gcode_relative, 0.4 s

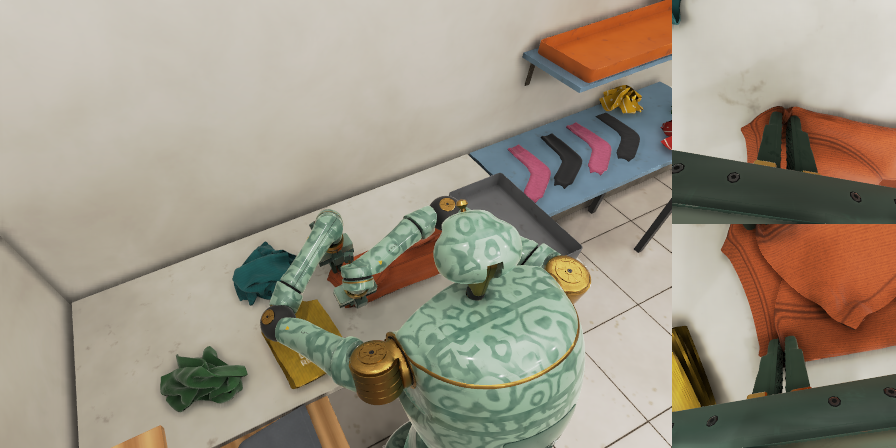R 424 158 818, 26 -4 -96, -1 -100 4, 5. L 553 153 816, 1 -5 -100, 0 -100 5, 7. Base. Camera -184 418 1914, 62 -23 -75, -42 -91 -6

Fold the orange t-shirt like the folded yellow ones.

T1 G91 G1 X-0.3 Y3.2 Z9.0 A1.5 B0.0 C0.5 S6.8
T2 G91 G1 X-0.3 Y2.8 Z9.8 A2.0 B0.0 C-0.1 S7.1
